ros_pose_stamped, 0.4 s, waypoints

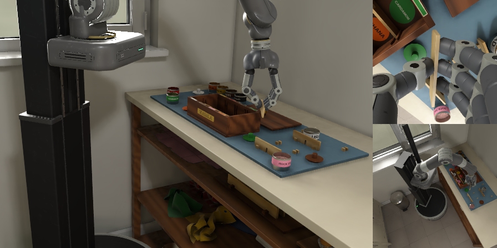R 554 205 132, 13 -1 -99, 97 22 12, 0, tips 0 -11 175, 30 11 177, 0 10 177, -30 10 177. Base. Camera 737 -1137 516, -30 90 -33, 94 33 4
pose: {position: {x: 0.5536, y: 0.2049, z: 0.1319}, orientation: {x: 0.622, y: 0.781, z: 0.036, w: 0.052}}
gripper: {position: 0.0000}
thumb: {thumb_x: 0.0000, thumb_y: -0.0115, thumb_z: 0.1750}
index: {index_x: 0.0303, index_y: 0.0107, index_z: 0.1772}
middle: {middle_x: 0.0000, middle_y: 0.0105, middle_z: 0.1774}
ring: {ring_x: -0.0303, ring_y: 0.0104, ring_z: 0.1771}
base: {forward: 0.0000, left: 0.0000, turn_left: 0.000}

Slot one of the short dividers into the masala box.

pose: {position: {x: 0.4676, y: 0.2651, z: 0.1320}, orientation: {x: 0.823, y: 0.563, z: -0.001, w: 0.072}}
thumb: {thumb_x: 0.0000, thumb_y: 0.0170, thumb_z: 0.1586}
index: {index_x: 0.0303, index_y: -0.0029, index_z: 0.1706}
middle: {middle_x: 0.0000, middle_y: -0.0045, middle_z: 0.1706}
ring: {ring_x: -0.0303, ring_y: -0.0033, ring_z: 0.1706}
